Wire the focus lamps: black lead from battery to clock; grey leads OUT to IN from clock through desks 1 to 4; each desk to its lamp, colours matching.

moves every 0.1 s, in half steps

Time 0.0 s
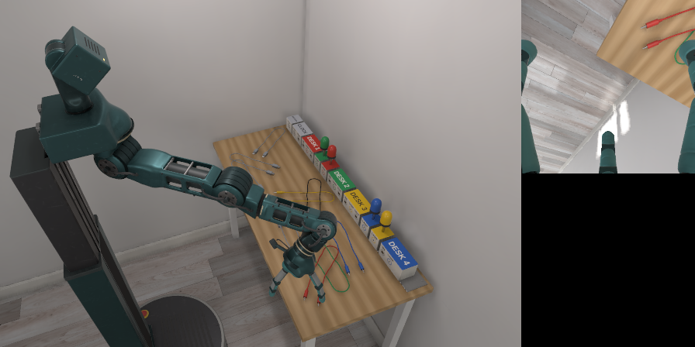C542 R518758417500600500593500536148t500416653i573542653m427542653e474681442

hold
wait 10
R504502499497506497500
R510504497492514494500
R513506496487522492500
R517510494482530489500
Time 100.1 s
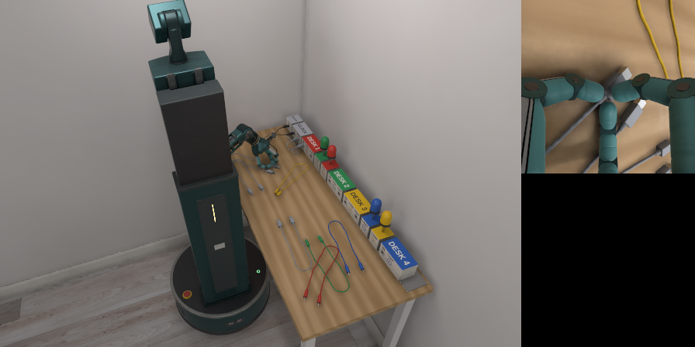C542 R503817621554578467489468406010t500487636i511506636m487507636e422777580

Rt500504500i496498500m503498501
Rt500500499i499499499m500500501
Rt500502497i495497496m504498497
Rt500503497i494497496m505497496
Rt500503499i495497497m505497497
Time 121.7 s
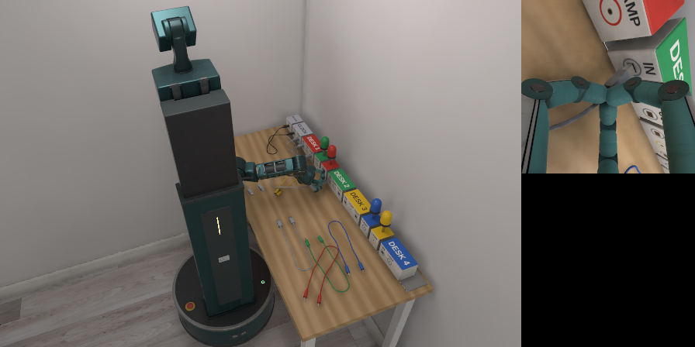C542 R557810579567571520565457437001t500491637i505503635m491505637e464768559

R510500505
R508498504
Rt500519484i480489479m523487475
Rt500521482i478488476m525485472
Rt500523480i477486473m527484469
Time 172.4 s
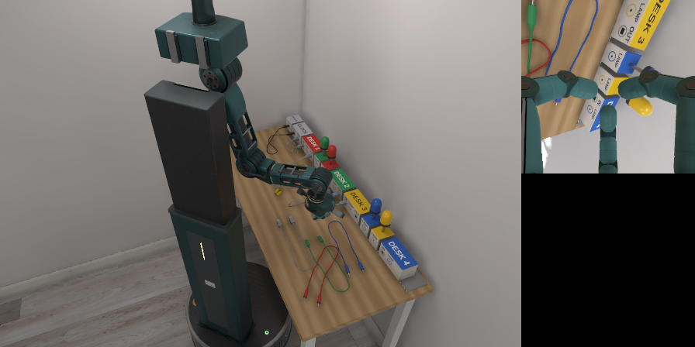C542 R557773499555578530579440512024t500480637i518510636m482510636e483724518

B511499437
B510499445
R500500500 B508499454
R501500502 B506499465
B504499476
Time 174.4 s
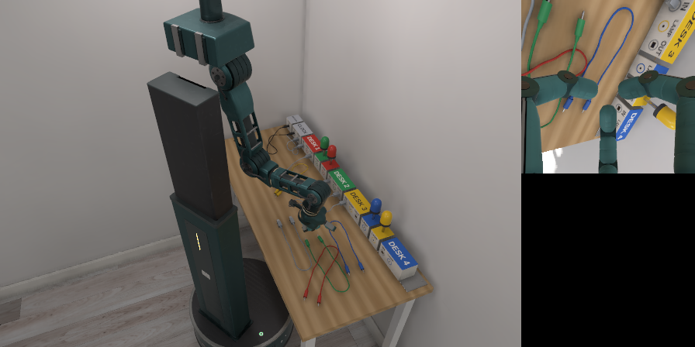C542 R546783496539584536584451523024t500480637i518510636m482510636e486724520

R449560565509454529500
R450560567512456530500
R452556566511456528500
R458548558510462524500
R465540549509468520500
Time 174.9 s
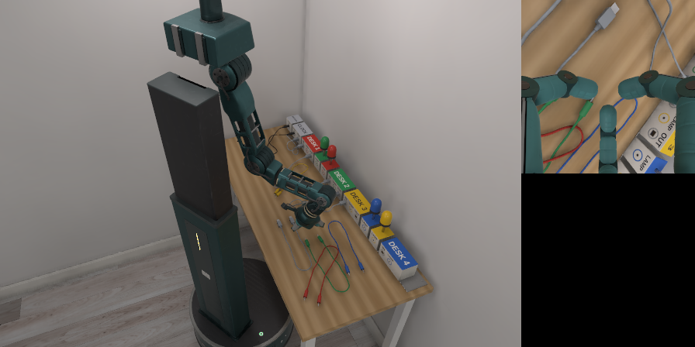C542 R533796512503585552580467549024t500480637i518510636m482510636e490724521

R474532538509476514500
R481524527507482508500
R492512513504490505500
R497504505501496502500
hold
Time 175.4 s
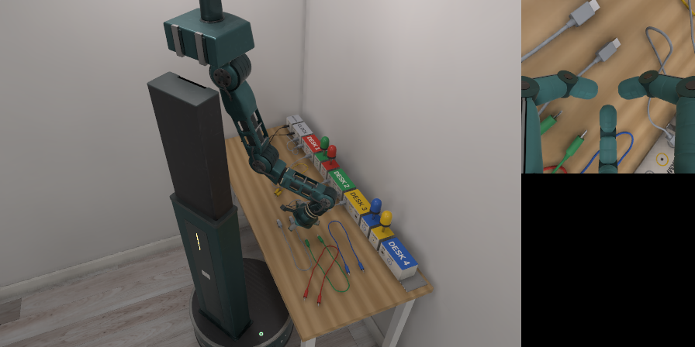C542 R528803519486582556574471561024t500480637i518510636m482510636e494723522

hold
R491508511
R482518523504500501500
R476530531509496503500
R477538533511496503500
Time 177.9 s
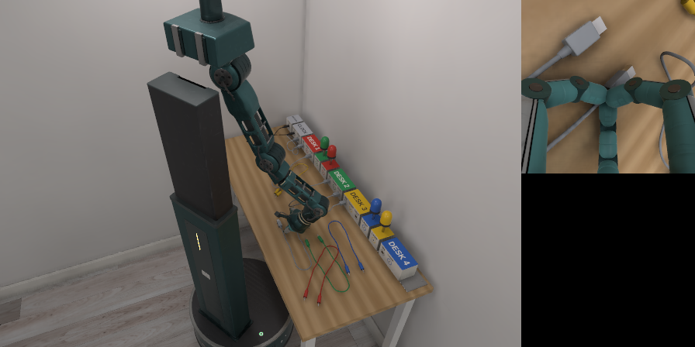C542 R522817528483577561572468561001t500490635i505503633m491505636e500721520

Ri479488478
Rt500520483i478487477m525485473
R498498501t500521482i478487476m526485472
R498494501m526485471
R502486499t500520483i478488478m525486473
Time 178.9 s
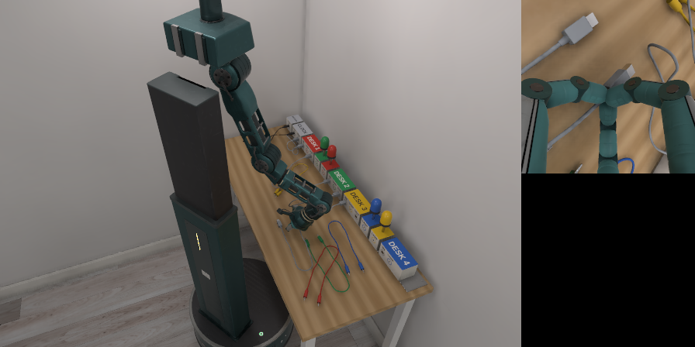C542 R524810525483577561573468561001t500490637i505503634m491505637e496722521

R513476483
hold
hold
hold
R504494505501508502500
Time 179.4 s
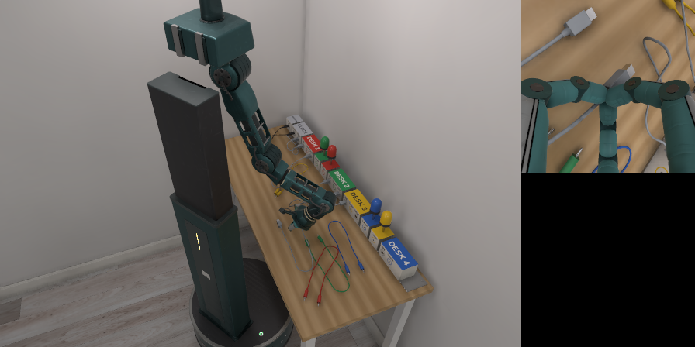C542 R526806522483577561573468561001t500490637i505503634m491505637e497722520

R509490508501518502500
R515488514501528502500
R521490520500534500500
R528492529500540500500
R534494533500544500500
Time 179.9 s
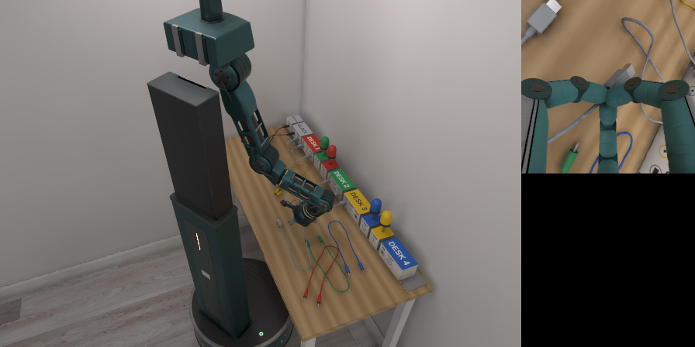C542 R531804527498577563586469541001t500490637i505503634m491505637e494723521

R534496533501542497500
R528498529501538497500
R522500522501530497500
R516500516501520497500
R509500510502510499500
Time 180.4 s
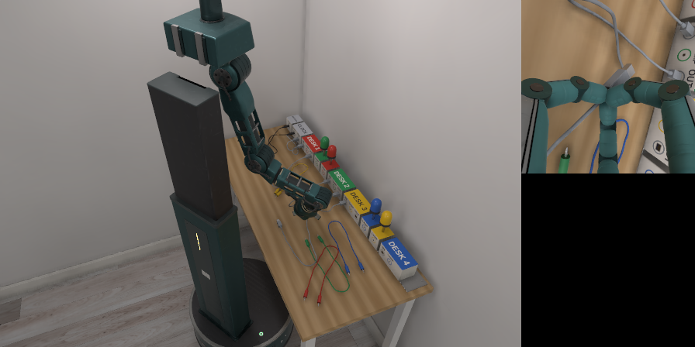C542 R538803534518577561594467513001t500490637i505503634m491505637e490724524

hold
hold
hold
B501500496
B503500484
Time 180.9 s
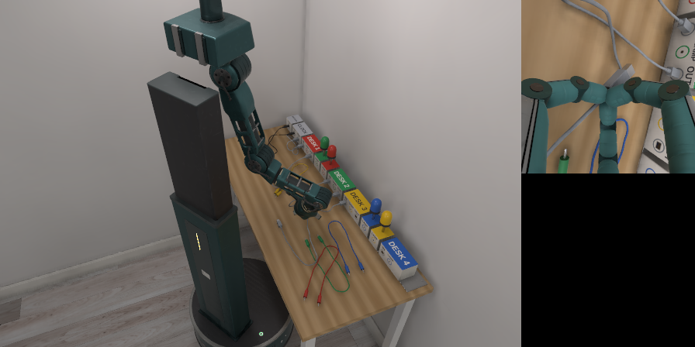C542 R539803534519577562594468511001t500490637i505503634m491505637e490724524

B507500466
R502500499 B510500449
B513499438
B514499432
R501500497500502500500 B514499433
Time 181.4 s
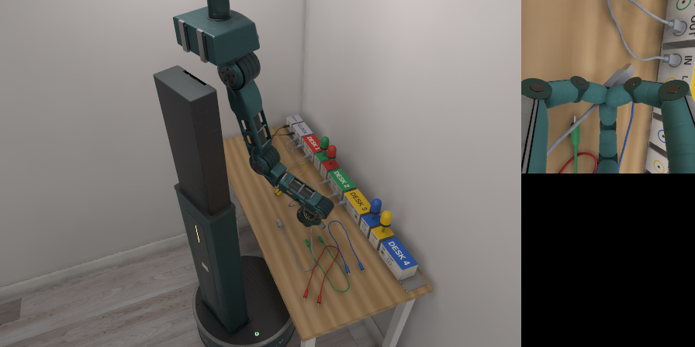C542 R545803521531577556594468492001t500490637i505503634m491505637e495724521

B512499439
B510499450
R498500501 B507500465
R499500503 B503500484
hold
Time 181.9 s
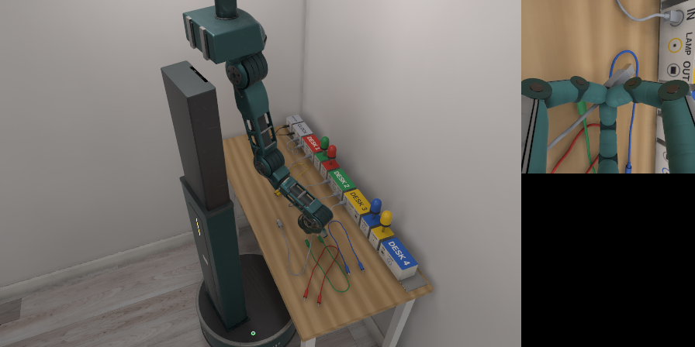C542 R548803512539577551592468478001t500490637i505503634m491505637e498724519

hold
hold
R500500500500498500500
hold
hold
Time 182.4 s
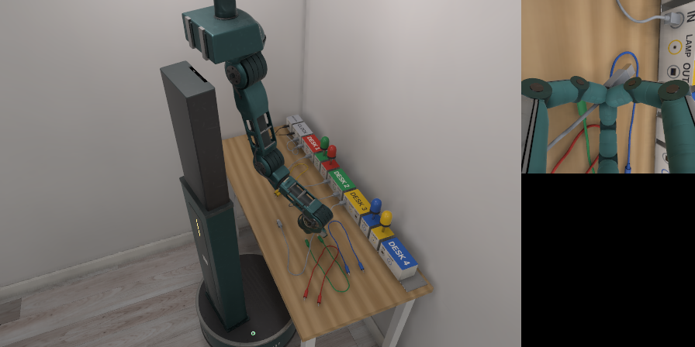C542 R548803512538576552592468479001t500490637i505503634m491505637e498724519

R508500504500508500500
R517500507499516498500
R527502512499526498500
R535506518501534496500
R545512521501542496500
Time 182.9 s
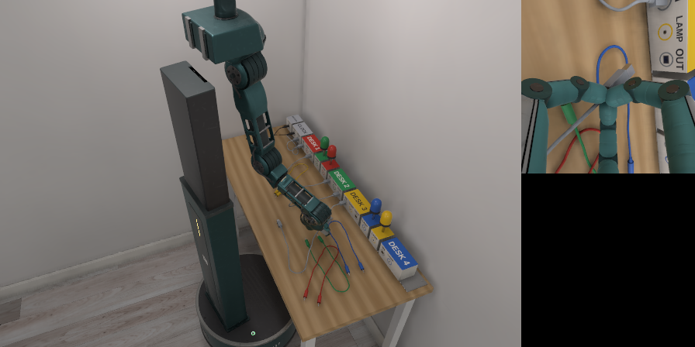C542 R555804515550576542585466461001t500490637i505503634m491505637e496725521

R552518523500546494500t500518486i482489482m522487478
R550522524500544494500t500519484i480488479m524486475
R543522522501538496500t500521481i478487475m526485471
R535518516501530496500t500522480i477486474m527485469
R525514511501522496500
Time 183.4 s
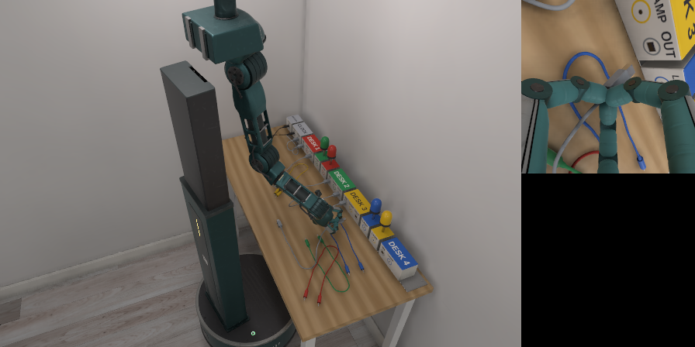C542 R566809520564573523566463435000t500490637i505503634m491505637e494726525

R512508505t500521482i478487476m526485472
R504502501500504500500t500518485i481489481m522487477
Rt500517486i482490483m521488479
hold
R501500502
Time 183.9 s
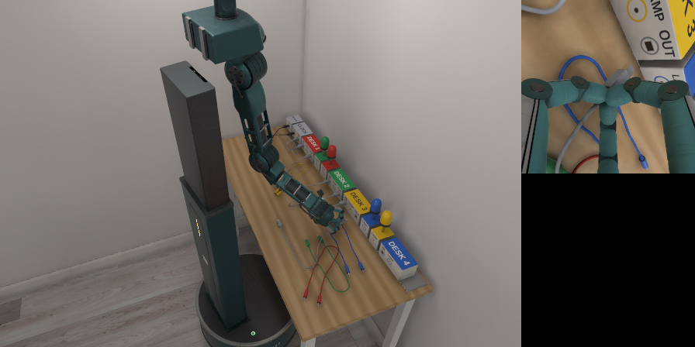C542 R568810520565573521564463433000t500490637i505503635m491505637e494726526

R514500506497500499500
R529498512
R537498515497498499500
R537498515
R531500511
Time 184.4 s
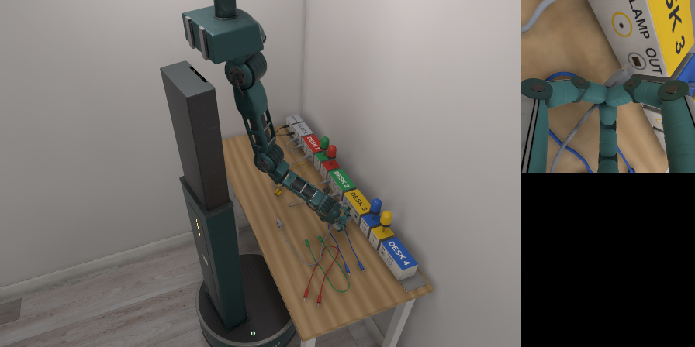C542 R575810523565573520564461434000t500490637i505503635m491505637e498725525

R521500508
R516500505
R514500506
R509498503
Rt500519484i480489480m523487476
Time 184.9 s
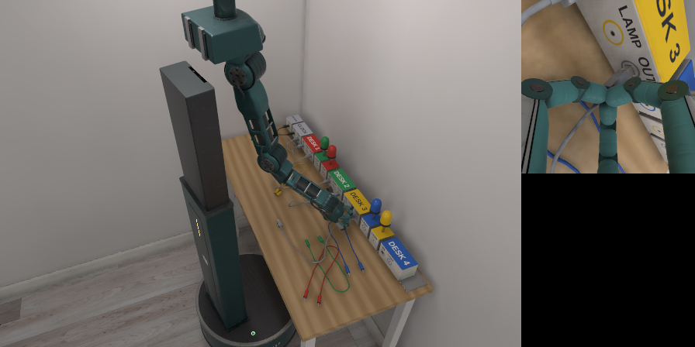C542 R578810524565573520564461434000t500490637i505503635m491505637e502724524

Rt500521482i478487476m525485472
Rt500523480i476486473m527484469
R509498501
R514496504
R521494506t500523479m527484468
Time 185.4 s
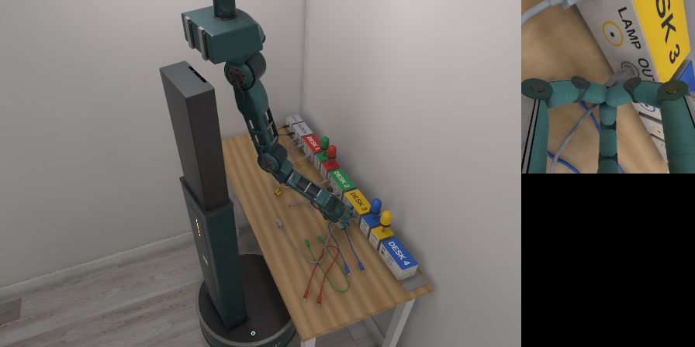C542 R578809524565573520564461434000t500491637i505503635m491505638e502724524

R527494506499500498500
R530494507
R534490508
R539490509
R540492508
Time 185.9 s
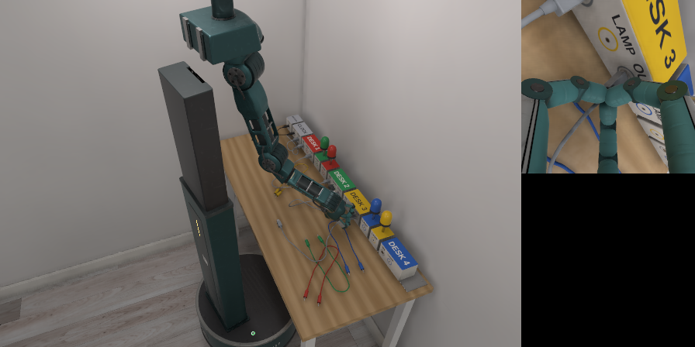C542 R579809525564574520564462433001t500490637i504503635m491505637e504724524

R536494507
R528496503m528484469
R520498502
R510502499
R503504497
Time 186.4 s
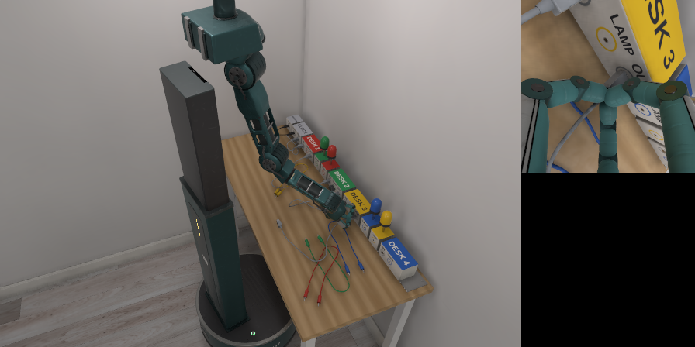C542 R580809525565573520564461434000t500490638i504502635m491505637e503724524

R501504497
hold
hold
hold
hold
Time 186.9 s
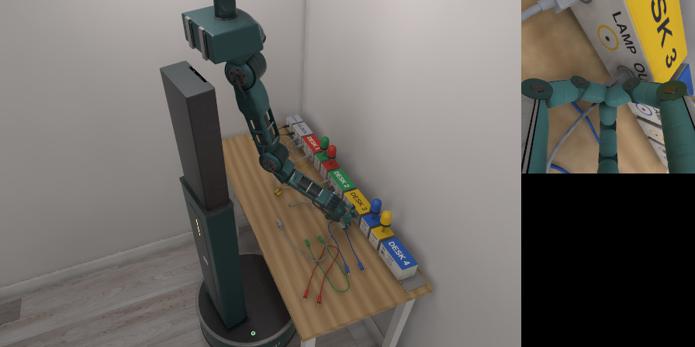C542 R580810525565573520564461434000t500490638i504502635m491505637e503724524

hold
hold
hold
hold
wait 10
R509496501
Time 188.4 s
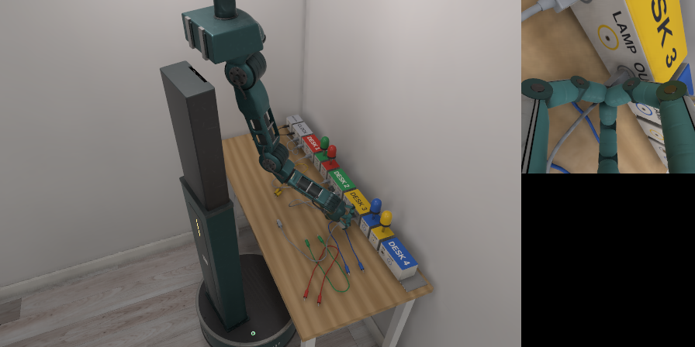C542 R580810525565573520564461434000t500490638i504502635m491505637e503724524

R516494503
R520492504i476486472
R525492507
R532490508
R537490511
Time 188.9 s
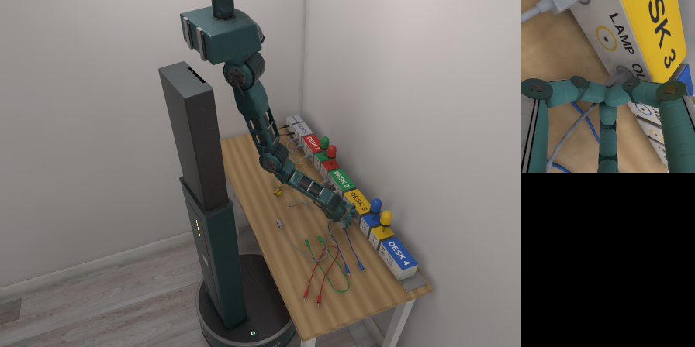C542 R580809525564574519564462433000t500490638i504502635m491505637e504723524

hold
R535490510
hold
hold
hold
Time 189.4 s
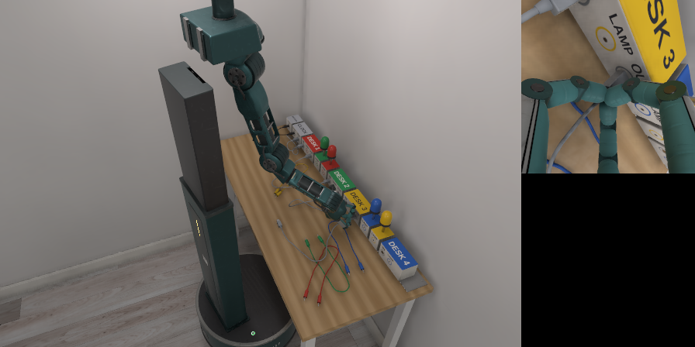C542 R580809525564575519564462434000t500490638i504502635m491505637e504723524

R540492508
R544492507
hold
hold
R542492505
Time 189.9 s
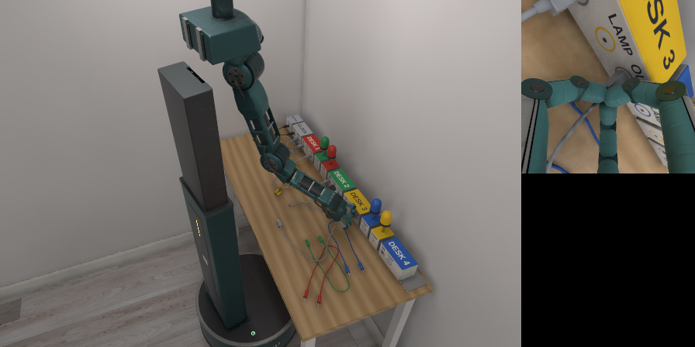C542 R580809525563575520565463434000t500490638i504502635m490506637e505723524

hold
hold
R544490507
R548490505
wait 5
R548490505
hold
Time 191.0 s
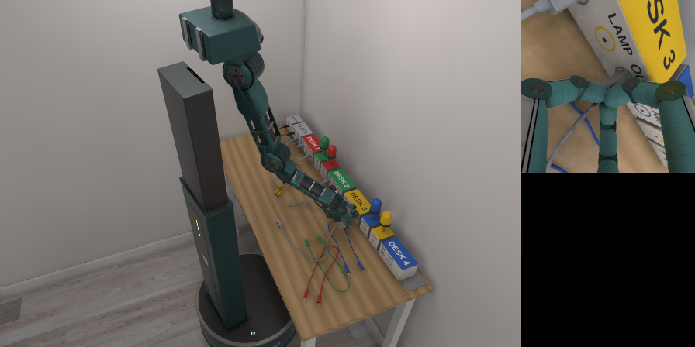C542 R580809525563575520565463434001t500490638i504502635m490506637e506723523

hold
hold
hold
hold
hold
R549490503
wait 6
R550492505
hold
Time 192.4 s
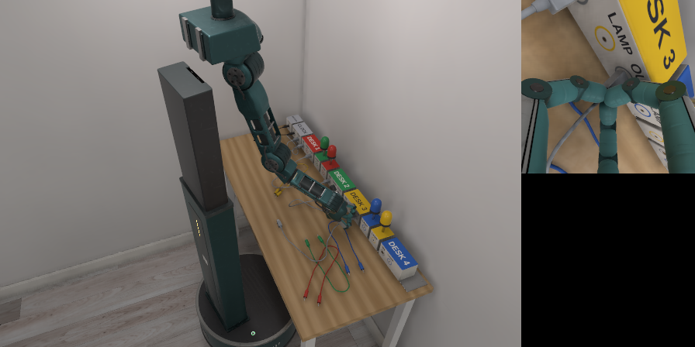C542 R580809525563575520565463434001t500490637i504502635m490506637e507723523

hold
hold
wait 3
R541492504
R532494502
R524496503
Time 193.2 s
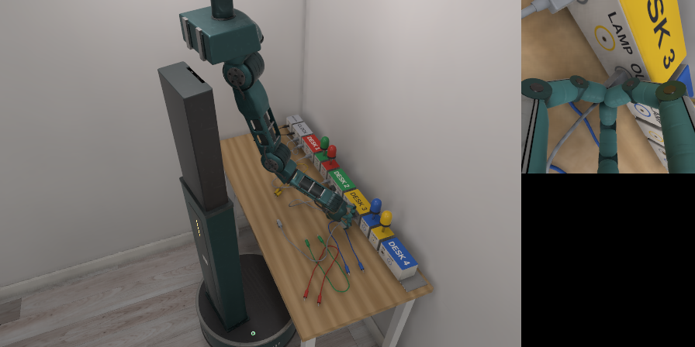C542 R580809525564574520565462434001t500490638i504502635m490506637e506723523

R515498501
R507500502
R500502500
hold
R500502500
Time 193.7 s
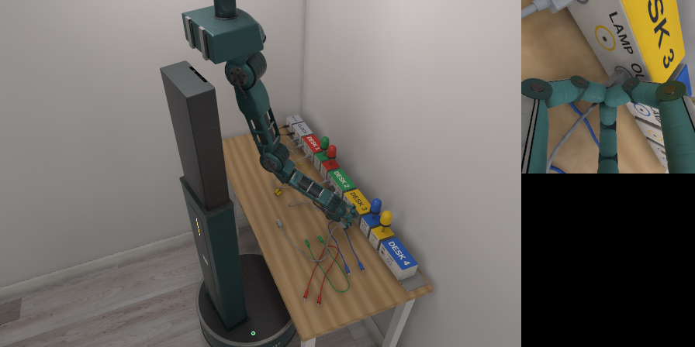C542 R580809525565573520564461434000t500490638i504502635m491505638e504724524

hold
hold
R505500503
R511498503
R518496503
R525496505
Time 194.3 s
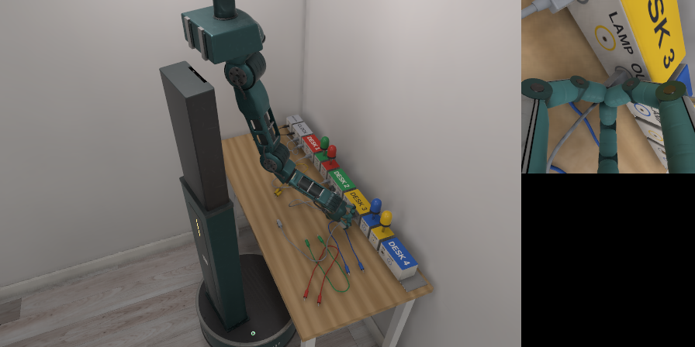C542 R580809525565573520564461434000t500490638i504502635m491505638e504723524

R531494505
R535494505
R542492507
R547490508
R547488508
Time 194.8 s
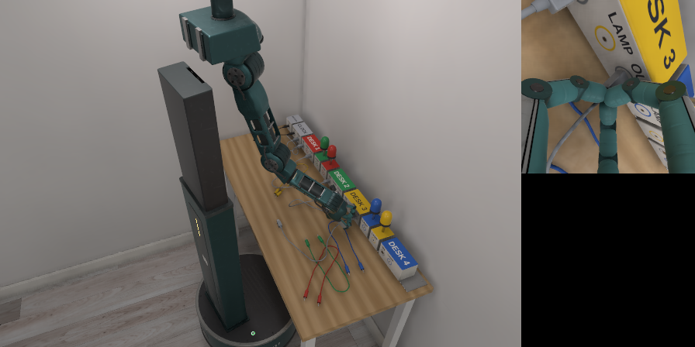C542 R580809525563575520565463434000t500490638i504502635m490506637e506723523

R547486510
hold
R546488512
R546490512
R546494512
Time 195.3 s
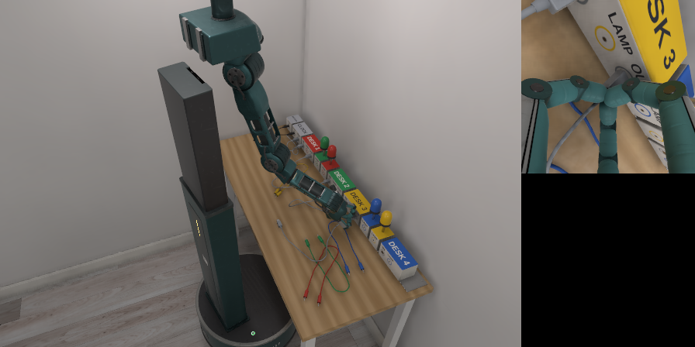C542 R580809525563575520565463434000t500490638i504502635m490506637e506723523

R548494512
R549496509
R549494507
R550492505
R550490505
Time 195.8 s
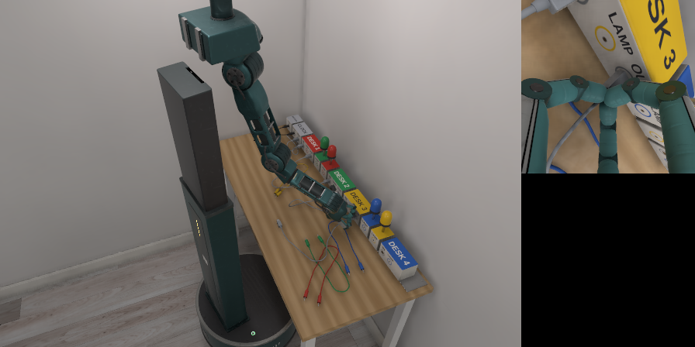C542 R580810525563575520565463434001t500489637i504502634m490506637e507723523

R550488505
R549488507
R549490509
hold
hold
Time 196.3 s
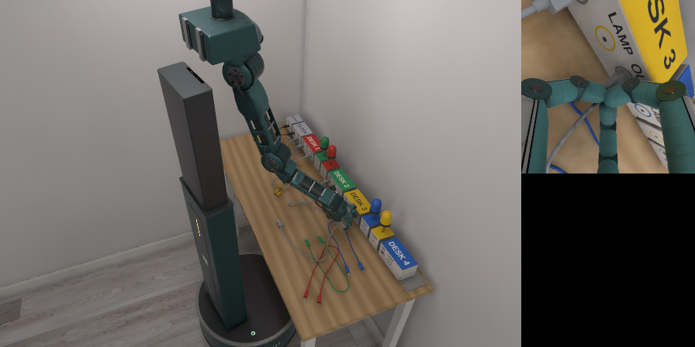C542 R580809525563575520565463434001t500489637i504502634m490506637e506723523

hold
hold
hold
R540492506
R531494505
R522494503
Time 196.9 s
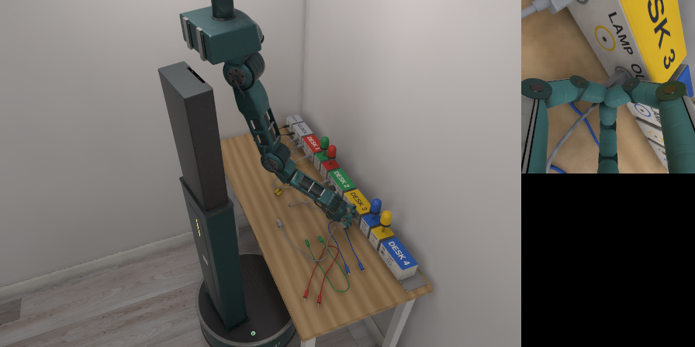C542 R580809525564574520565462434000t500490638i504502635m490506637e506723523

R513496502
R507498502
R500500500
R496500499
R493502498
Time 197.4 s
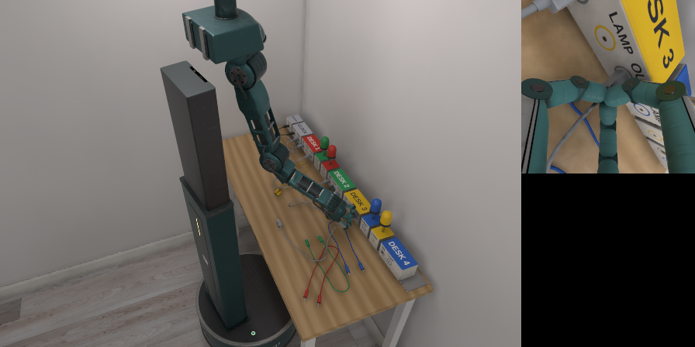C542 R580809525566573520564461434000t500490638i504502635m491505638e503724524

Rt500522481i479488477m525485473
Rt500521483i480489479m524486475
Rt500523480i478487475m526485471
Rt500524477i476486471m528484467
hold
hold
